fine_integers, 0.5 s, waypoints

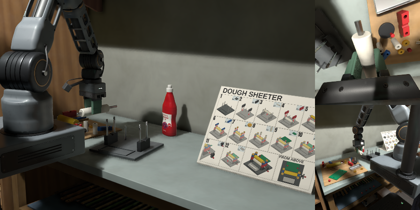R 420 140 116, 0 0 -100, 7 100 0, 29. Base. Camera -605 -1067 483, 74 64 -22, 66 -75 0
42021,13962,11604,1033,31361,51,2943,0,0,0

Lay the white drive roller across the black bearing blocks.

41993,6382,13726,10136,29758,7,1803,2,0,-3
